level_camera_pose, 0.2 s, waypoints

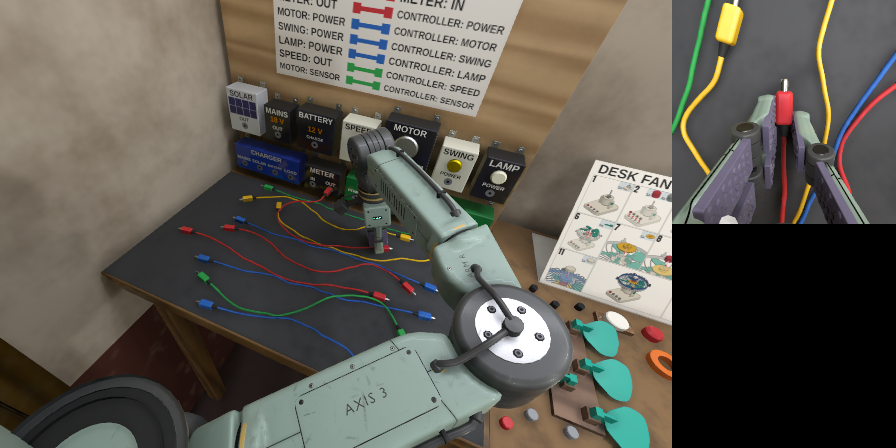R 140 501 485, 23 97 1, 1 1 -100, 12. Base. Camera 523, 5 68 73, 100 -8 0
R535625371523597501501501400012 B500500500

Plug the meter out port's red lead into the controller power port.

R535623371523597501503501400000
